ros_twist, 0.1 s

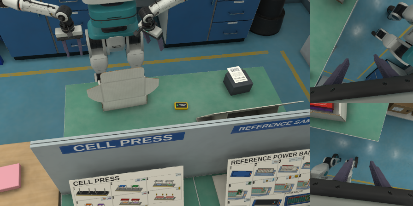R 313 -247 152, 0 0 -100, 0 -100 0, 58. L 319 201 149, -18 25 -95, -78 -62 -1, 86. Base. Camera 1522 -98 1272, -57 15 -81, 21 98 3

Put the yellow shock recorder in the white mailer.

right_twist: {linear: {x: 0.000, y: 0.000, z: 0.000}, angular: {x: 0.00, y: 0.00, z: 0.00}}
right_gripper: {position: 0.058}
left_twist: {linear: {x: 0.256, y: 0.070, z: -0.036}, angular: {x: -0.27, y: -0.41, z: 0.41}}
left_gripper: {position: 0.102}
cmd_vel: {linear: {x: 0.000, y: 0.000}, angular: {z: 0.00}}
